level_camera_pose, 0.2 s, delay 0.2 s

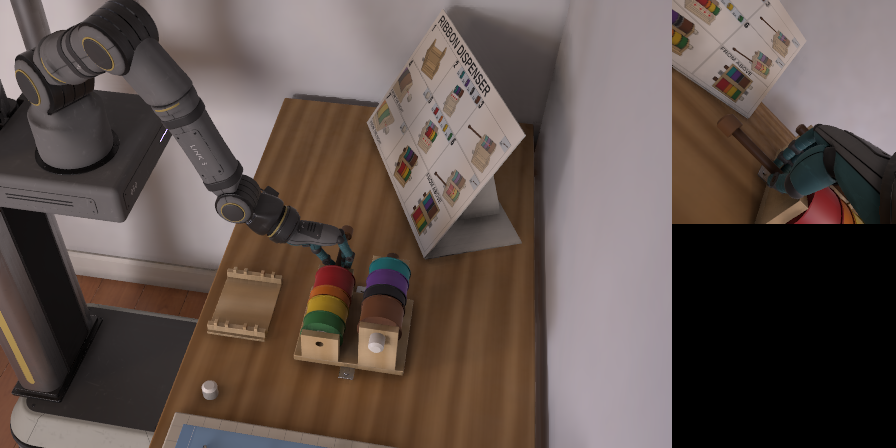R 5 983 900, 34 94 -3, 92 -34 -18, 6, tips 12 28 105, 17 47 106, 3 47 105. Base. Camera 1024, 0 70 71, 100 0 0
R501746475534594497592466482006t500500500i500500500m500500500 B500500500

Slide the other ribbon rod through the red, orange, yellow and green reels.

R501746475534594497592466482012t500497500i500503500m500503500
